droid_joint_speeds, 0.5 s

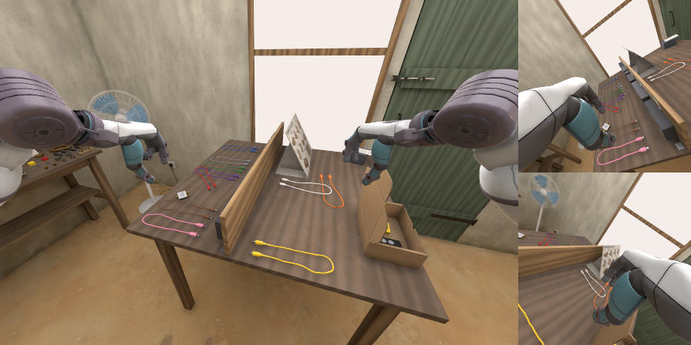R joints 77 59 -25 130 56 -87 40, 662 -268 1164, 25 5 -97, 95 16 25, 65, tips 21 15 153, 30 101 154, 6 100 155. L joints 81 64 -30 130 58 -82 42, 658 274 1165, 25 -4 -97, -95 16 -25, 31, tips 21 -23 153, 21 -93 155, 9 -54 93. Torso joints 436. Base. Head 0 31. Camera 227 0 1413, 85 0 -52, 0 -100 0

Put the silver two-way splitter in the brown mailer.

[0.00, 0.00, 0.00, 0.00, 0.00, 0.00, 0.00, 0.45, 0.000, 0.000, 0.000, 0.000, 0.000, 0.000, 0.000, 0.000, 0.000, 0.00, -0.01, 0.00, 0.00, 0.00, 0.00, 0.00, 0.74, 0.000, 0.000, 0.000, 0.000, 0.000, 0.000, 0.000, 0.000, 0.000, 0.000, 0.079, 0.168, -0.154, 0.00, 0.00]
